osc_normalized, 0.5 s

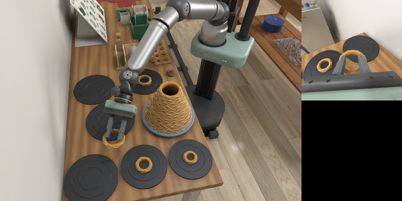R 902 -85 918, 84 21 -50, 25 -97 1, 34. Camera 1236 255 1621, -58 -33 -75, -49 87 0

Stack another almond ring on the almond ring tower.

[-0.554, 0.236, 0.399, -0.004, -0.001, 0.323, 0.35]
